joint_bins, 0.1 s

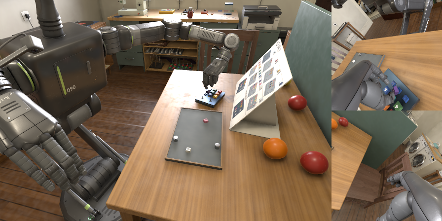R joints 103 73 -56 127 -96 98 -128, 410 -293 289, 0 0 -100, 100 0 0, 96, tips 15 -12 123, 21 106 124, 4 106 125, -13 107 122, -28 104 102. L joints 98 66 -99 63 127 -99 -117, 450 460 68, 0 0 -100, 41 91 0, 11, tips 15 -29 124, 15 -65 125, 6 -43 74, -10 -40 66, -22 -39 59. Torso joints 189. Camera 704 -387 560, -42 68 -60, 87 50 -4

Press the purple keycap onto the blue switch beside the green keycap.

128 128 128 128 128 128 128 255 128 128 128 128 128 128 128 128 128 128 128 128 128 128 128 125 130 129 130 129 134 133 20 128 128 128 128 128 128 128 128 128 128 128 127 128 128 128 128
